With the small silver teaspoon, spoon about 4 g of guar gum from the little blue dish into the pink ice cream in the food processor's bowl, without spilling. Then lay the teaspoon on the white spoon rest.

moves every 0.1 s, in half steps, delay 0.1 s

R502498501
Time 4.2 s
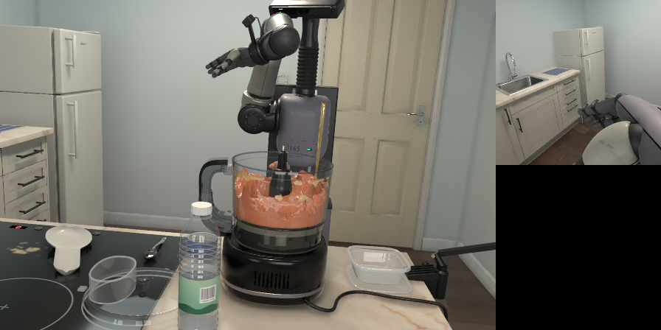C512 R476504549418555487479490597080t513490603i518589604m503590605r489590602e517475605

Rm500499500
Ri498500500m500484499r500491501
R502500501i496500500m500463488r500464495
Ri496500500m501453468r502447473
Ri497500500m502465463r502458456
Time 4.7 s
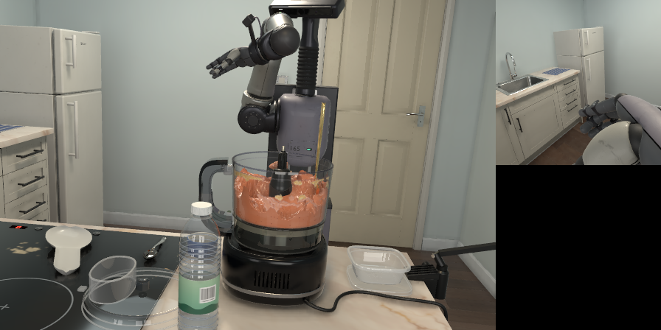C512 R476504549418555487479490597068t513490603i514589604m504551592r489552595e517475605

Rm501485474r502482464
Rr501497482
Rm500499495r500499494
Rt500501500m500500496r500500496
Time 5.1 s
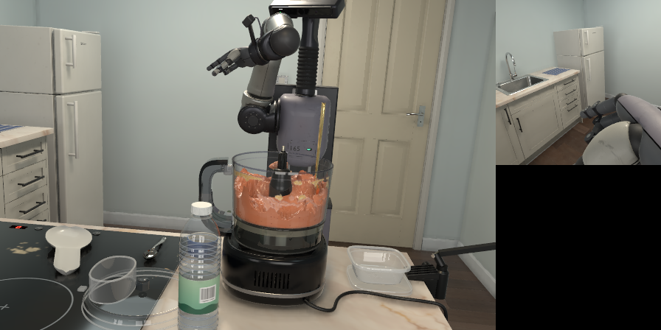C512 R476504549418555487479490597060t513489603i513589604m505536566r492533559e517475604

R498510493501494498500t500508501i500492501r500500497
R492528479504484495500t500511498i500489497
R484550464507474490500t500513492i500486490r500500499
R478566451511466487500t500513487i500488487
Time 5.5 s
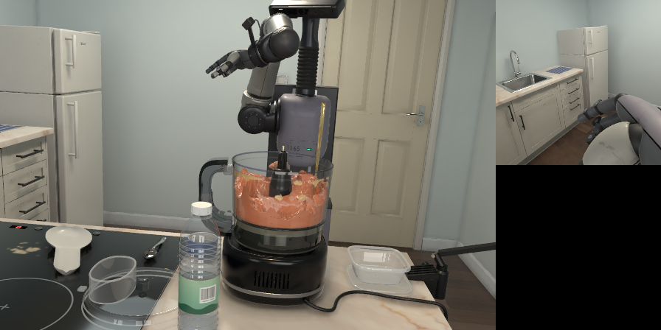C512 R475507546420558483472489595042t513502602i513575601m505537563r492534556e515475604

R474574443511462485500t500510489i500490491
R474580442512460483500t501511494i501490496
R475580440510458482500t501510498i501491499
R475582440510458482500t500505499i501496499
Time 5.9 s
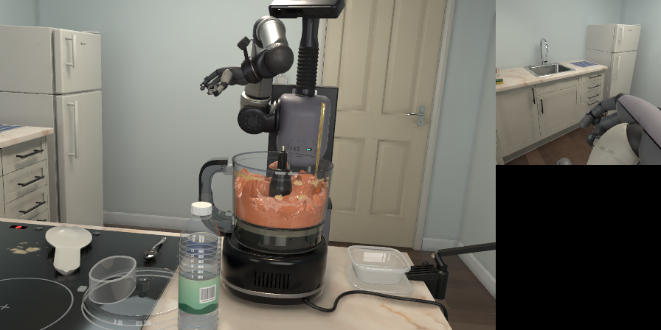C512 R471520536431566471451487586021t514515591i514562592m505537563r492534555e509476600

R473580439510456482500t501512497i502490496m501500498r500500498
R473582439512456483500t500500499i500498500m501500500r500501500
R471582438512458483500t500499500r500500501
R473582439512458483500t500498501i500499501r500500501
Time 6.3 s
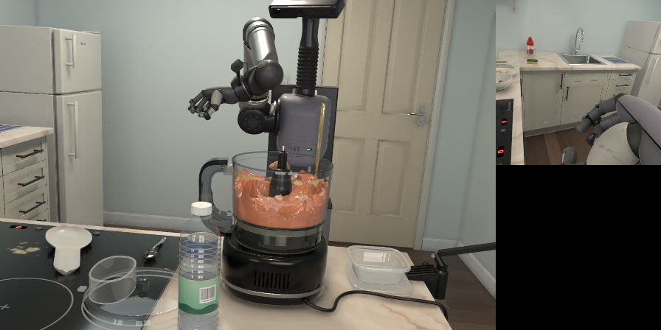C512 R466534525446574460431487571015t514520590i514557591m506536562r492534555e502478595

R471582438510458482500t501509498i502490496m500500498r500500498e457522470
R473580439510456482500t500501500i500502500m499500500r500499500
R471580438510458482500r500500501
R474580437510458482500m500500501r500500501
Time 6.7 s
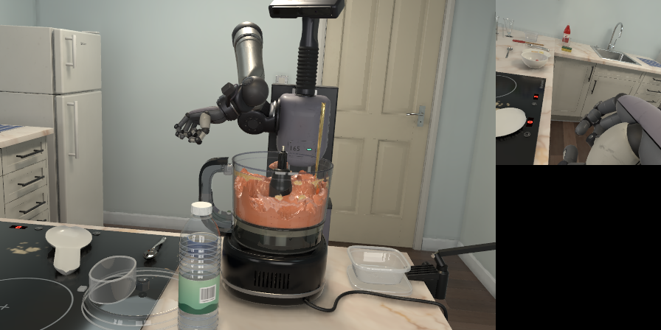C512 R462548515464582455415491551012t514522590i515557591m505536562r492533555e495482590

R472582437510458482500
R472582437511456485500
R472582437509458484500t500499500
R471580438509458484500
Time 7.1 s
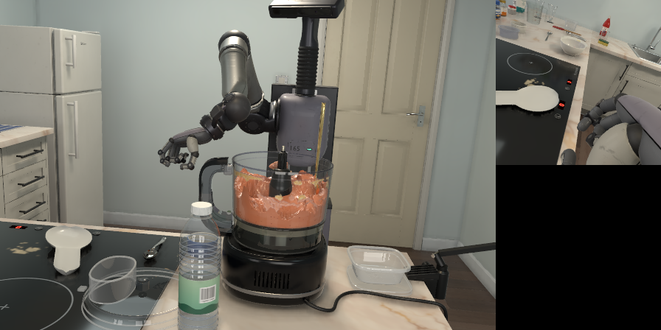C512 R458562504484587454404497529015t514520590i514559591m505536562r492534555e486490584

R474580442509464486500
R476580448508468488500
R482580459505476491500
R487578469
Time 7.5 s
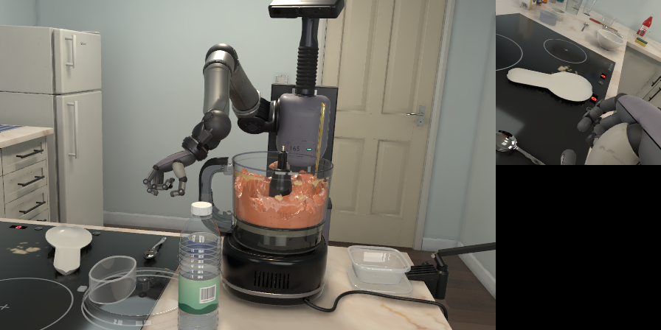C512 R454576495499590457401504511015t514520590i514559591m505536562r492534555e479500578

R492572479501492498500
R497566484
R499548491
R501528496
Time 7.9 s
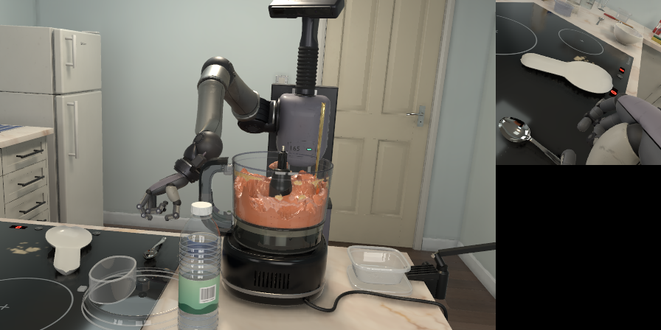C512 R453588492501591458400505507015t514520590i514559591m505536562r492534555e478508573

hold
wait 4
R501496503
R503494503
hold
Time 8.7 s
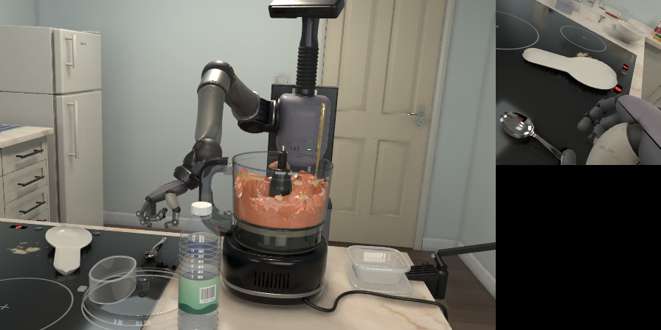C512 R453589492501591458400505507015t514520590i514559591m505536562r492534555e478508572

hold
hold
R502500501
R504510501
R506520502
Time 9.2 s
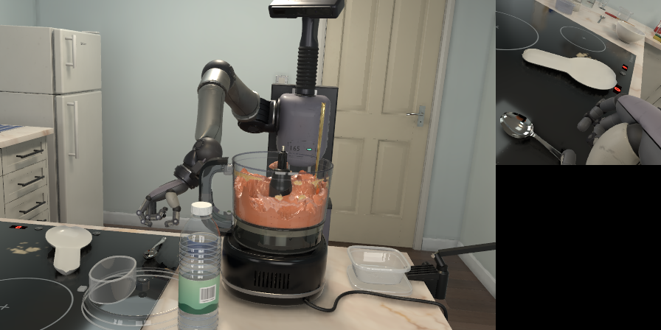C512 R453589492501591458400505507015t514520590i514559591m505536562r492534555e478508572

R506530500500502500500
R506536500e511520487
R504536499e511522485
R504530501
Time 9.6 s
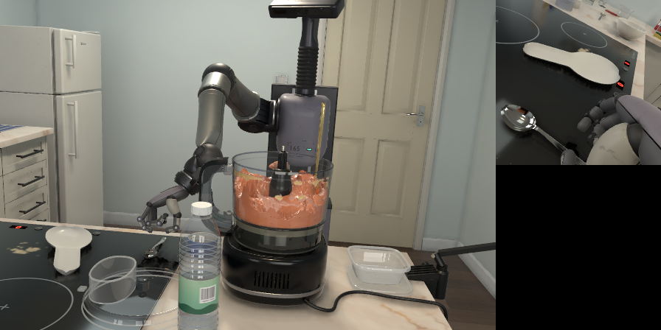C512 R454594492501591458400505508015t514520590i514559591m505536562r492534555e479512570

R503524503
R503520503
R503516503
R502514501
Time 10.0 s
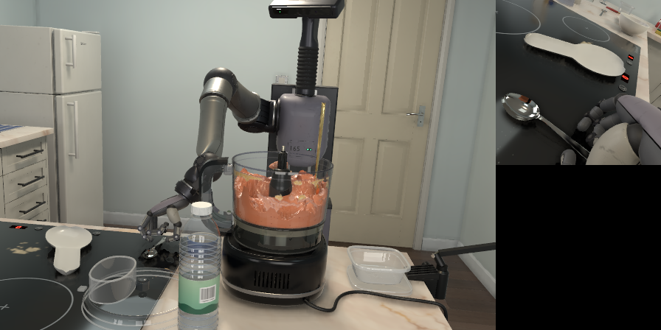C512 R454599492501591458400505508015t514520590i514559591m505536562r492534555e480514569

hold
hold
hold
Rt500504500i500497501
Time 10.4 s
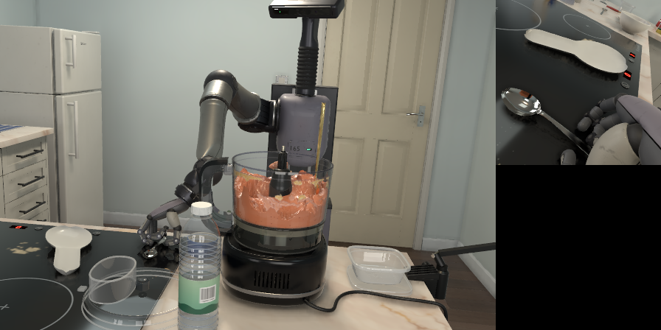C512 R454600491501591458400505508015t514520590i514559591m505536562r492534555e480515569

R504502501i500496501
Rt500504500i500496500
R504502501i500495500
Rt500502500
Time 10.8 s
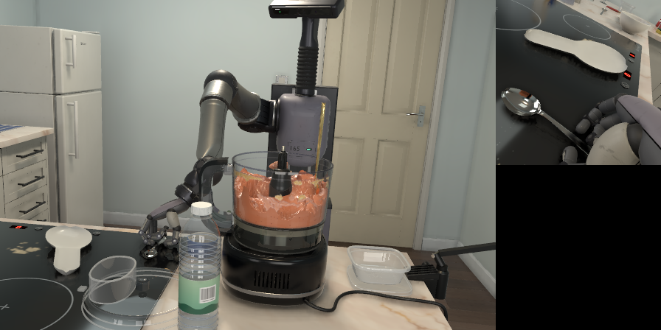C512 R454600492501591458400505508009t514524590i515554591m505536562r492534555e480515569

Rt500502500i500496501
Rt500502500i500496501
Rt500503500i500496501
Ri500496500
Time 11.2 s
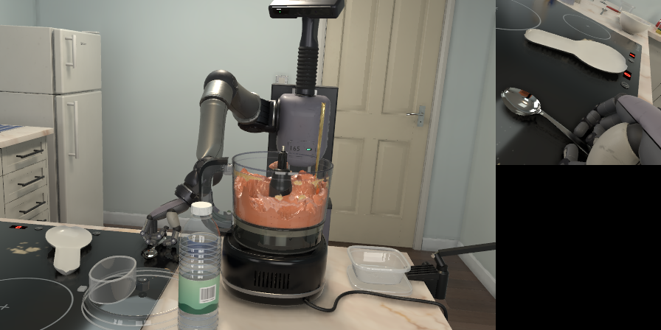C512 R454600492501591458400505508003t514527590i515549591m505536562r492534555e480515569

Rt500503500i500496500
Rt500503500i500496500
Rt500501500i500498500
Rt500501499i500499499
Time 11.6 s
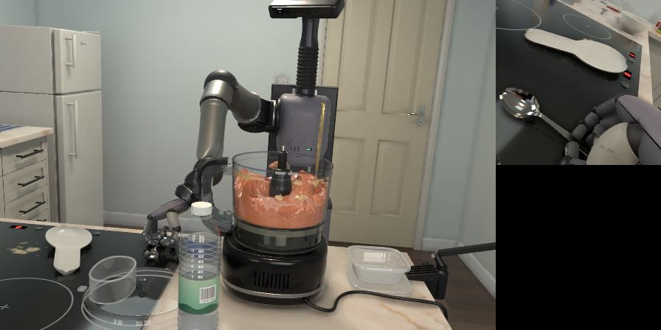C512 R454600492501591458400505508000t514529590i516546591m506536562r492534555e480515569

Rt501505497i501496497m500500498r500500498
Rt501507496i501494496m500500497
Rt501505498i501495498r500500497
Rt500503500i500498500m500500497
Rt500503500i500497500r500500498
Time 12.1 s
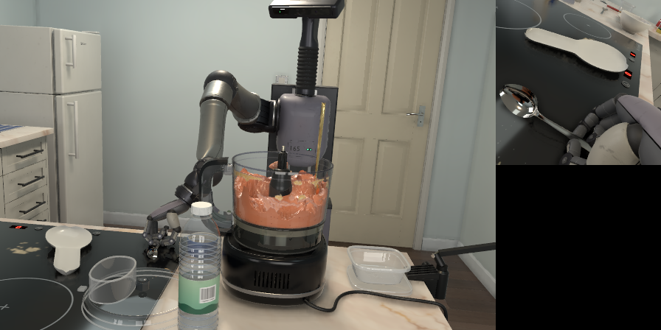C512 R454600492501591458400505508000t515531589i516544590m506537559r492534552e480515569

Rt500503499m500500497r500500498
R502496501r500500498
R502492501t500503499m500500497r500500498
R502486501r500501498
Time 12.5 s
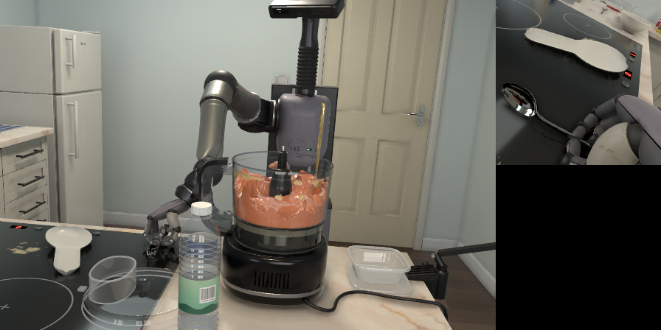C512 R454600492501591458400505508000t514531590i516543591m506537556r492534550e480515569

R502478501m500501499
R501468503t501503499r500501499
R501460503
R501452503
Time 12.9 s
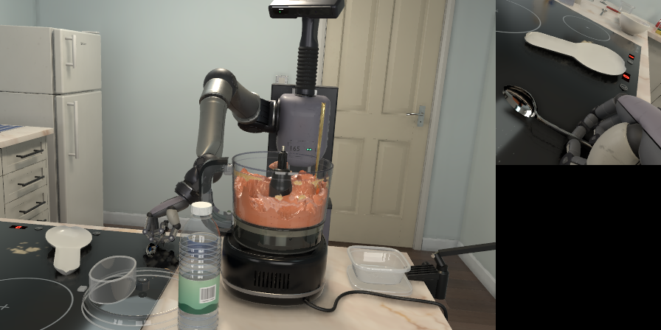C512 R454597491501591458400505508000t514531590i516543591m506537555r492535548e480512570

R503446503
R504444501
R504448501
R504464501
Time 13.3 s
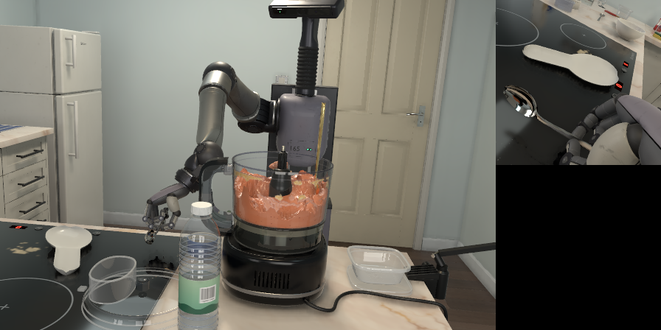C512 R454589492501591458400505508000t515531590i516543591m506538555r492535548e479508573

hold
hold
hold
R501496503
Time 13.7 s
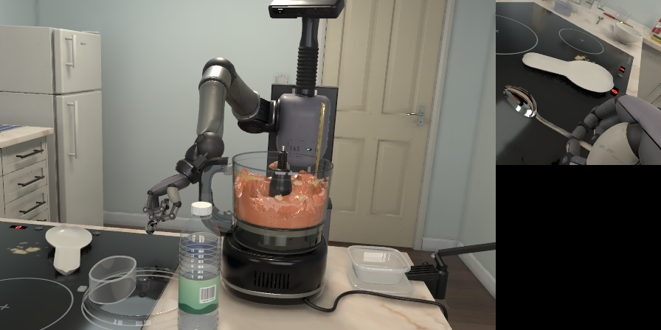C512 R454586491501591458400505508000t515531590i516543591m506538555r492535548e479507573

hold
R505494504501504496500
R513490504504512489500
R522486505506520481500
R530482505508526475500
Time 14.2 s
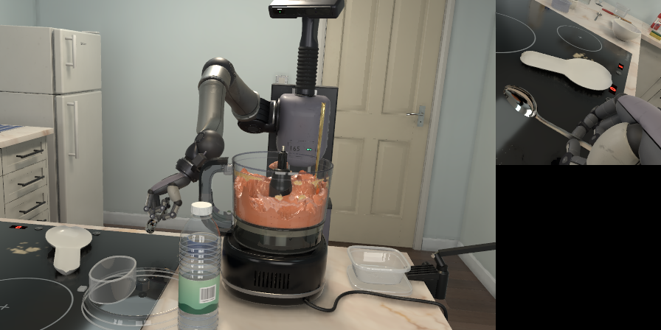C512 R455585492503591459401510514000t515531590i516543591m506538555r492535548e478507573

R534480506508530473500
R537478508509532471500
R537478510510534469500
R537478510510534468500
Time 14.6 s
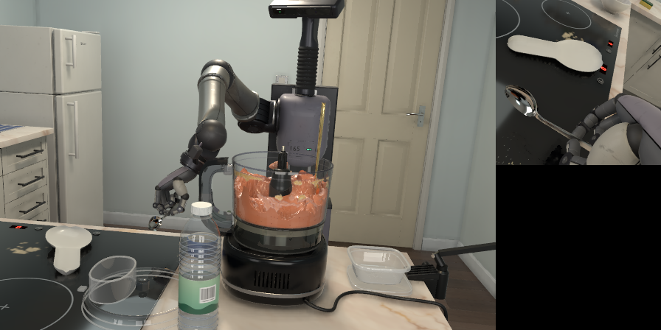C512 R461582493511592462408524532000t515531590i516543591m506538555r492535548e478508573

R537478510510534468500
R537480510510532468500
R537480510510532469500
R535478509510534469500
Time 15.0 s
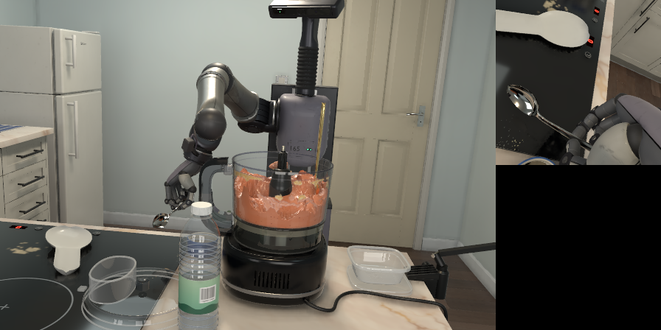C512 R467579494521591465422537550000t515531590i516543591m506538555r492535548e478511572

R534478511510534469500
R534478511510534469500
R536478511510534468500
R536480511510534468500
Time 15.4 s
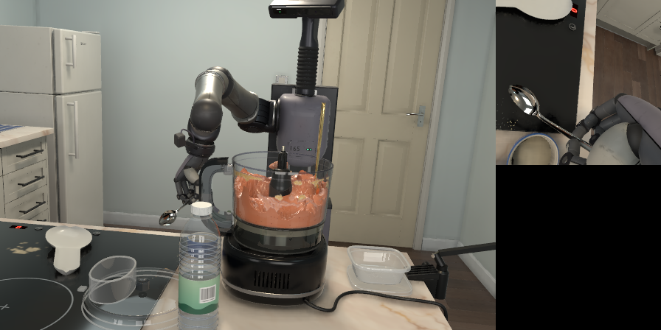C512 R472575496530589465440546566000t515531590i516543591m506538555r492535548e478513570

R537480510510534468500
R537480510510532469500
R537480510510532469500
R536480511510532469500e485518500
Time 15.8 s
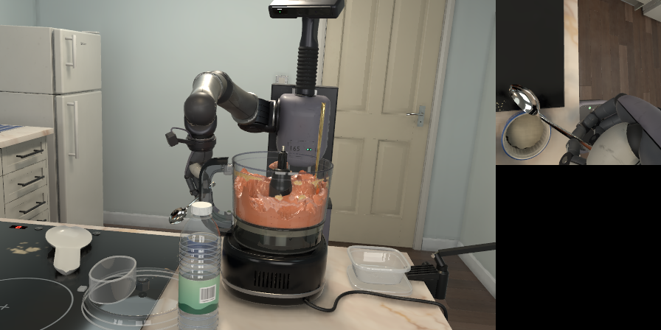C512 R478572497538585464463550578000t515531590i516543591m506538555r492535548e477516569

R538482512510532469500e480518504
R540490513509530471500e475516507
R542500513507526477500e472512508
R544516512505518483500
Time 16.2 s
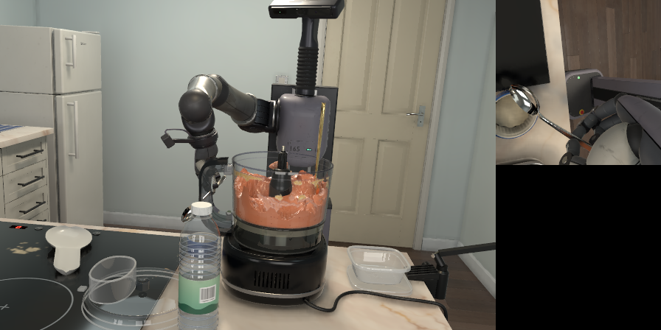C512 R484570499545580460485550585000t515531590i516543591m506538555r492535548e474518570

R539520510503510490500
R525514508
hold
R505500504
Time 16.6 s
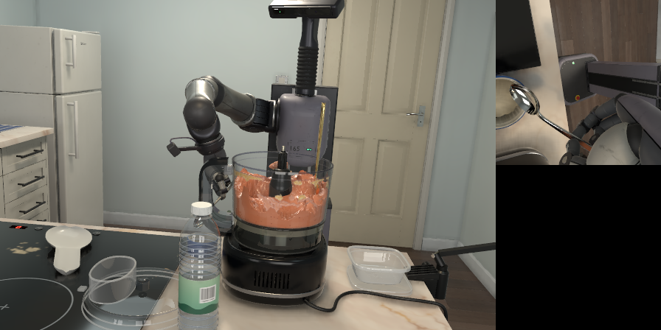C512 R489573500547579460491550586000t515531590i516543591m506538555r492535548e472519571

hold
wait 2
R502512501
R503526499498500499500
R501540498496500499500
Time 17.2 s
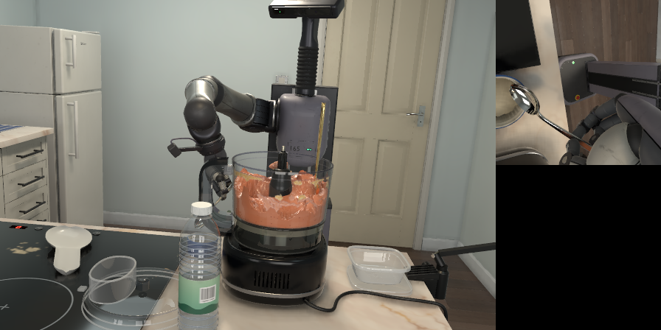C512 R489574500547579460491550586000t515531590i516543591m506538555r492535548e472520571

R501544498494500498500
R500544500495498503500
R502538501496496505500
R503532503498494508500
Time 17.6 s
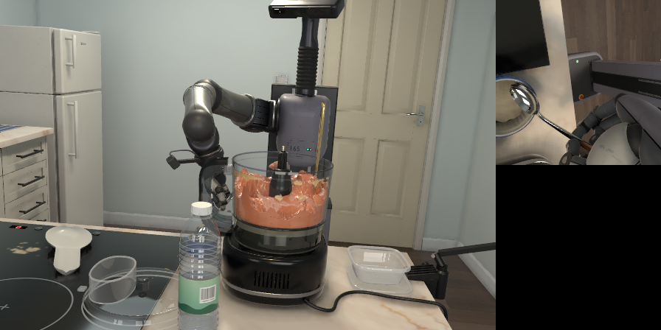C512 R489581499547577458491552585000t515531590i516543591m506538555r492535548e470522571

R503528503497492510500
R498522506496484513500
R494516506495474515500
R490512505495466517500
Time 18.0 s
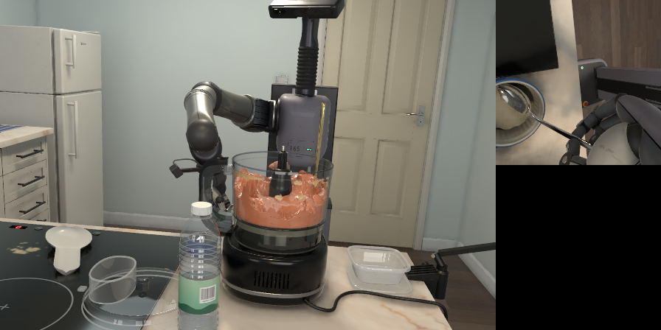C512 R489586500545579459483553583000t515532590i516543591m506538555r492535548e471523571

R488510505493460517500
R486508504491456514500
R486504504493454510500i501496498
R486502506494452506500t500504499
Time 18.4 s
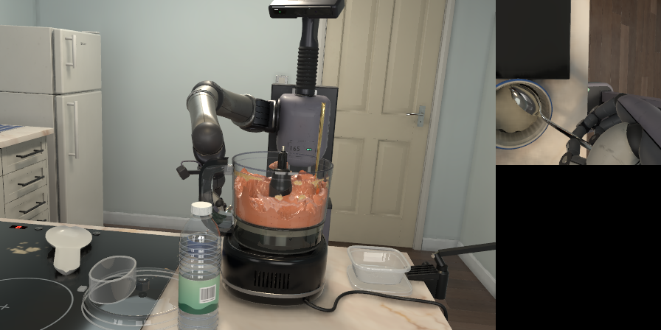C512 R486588500547582466460553575000t515532590i516542591m506538555r492535548e471522570

R487502507494452505500t500504498i501496498m500500499r500501500
R488502505493452502500t501505498i501495498r500501499
R491502503494454500500i500496498m500500498
R495502503494462498500t501506497i500495497
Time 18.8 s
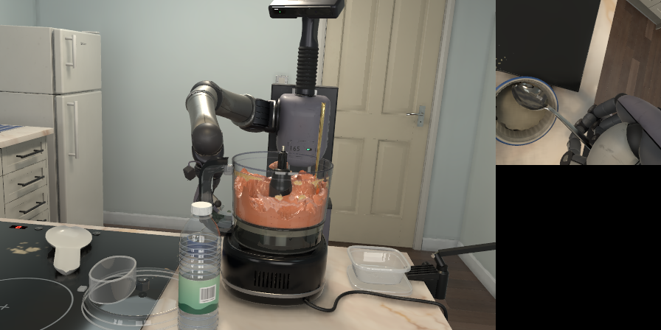C512 R484589501553582477441555559000t515533590i518541591m506538554r491536548e470522571

R504500501495474496500t500505498i499496497
R511500499494488494500t501506498i501495497
R515500500t501507497i501494497
Rt501508496i501493496
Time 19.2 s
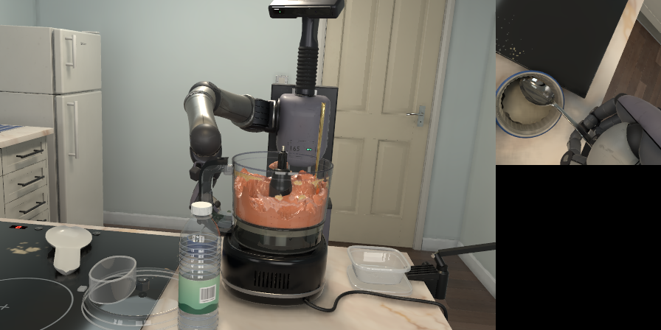C512 R484590501558580483434558548000t515533590i516541591m506538553r491536547e469523571

R508498502
hold
Rt501505497i500496497m500501499r500501498
Rt500502499i499499499m500501500r500500499
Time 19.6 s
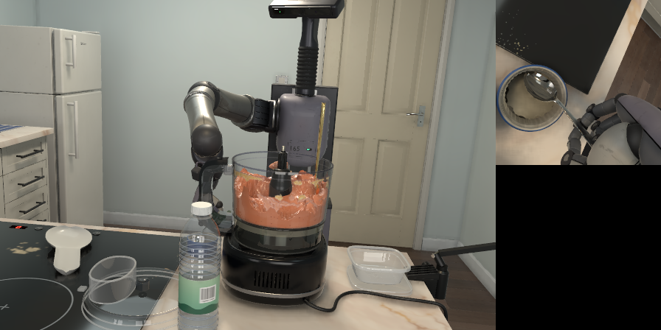C512 R485590501558579482435559548000t514534590i517541591m506538553r491536547e469523572

Ri499500499m500500502r500499502
Rt500501499m500499503
Rm500499503r500499503
Rm500499503
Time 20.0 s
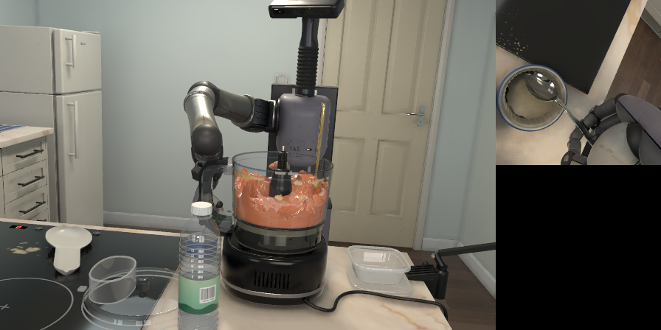C512 R485590501558579482435559548000t514533590i516543591m506537554r492535548e469523572

Rr500499502
hold
Rr500500501
hold
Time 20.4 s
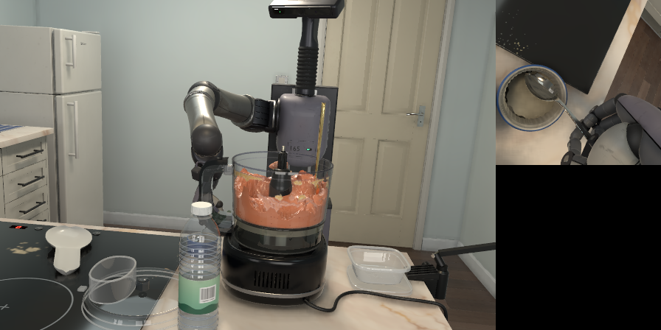C512 R485590501558579482435559548000t514533590i516543591m506537557r492534551e469523572

hold
hold
hold
hold
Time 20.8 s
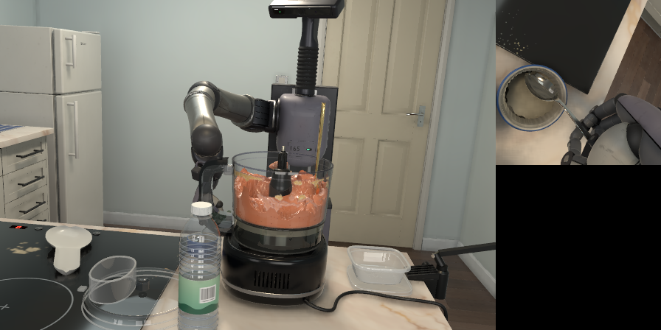C512 R485590501558579482435559548000t514533590i516543591m506537557r492535551e469523572

hold
Rt501502499
hold
hold
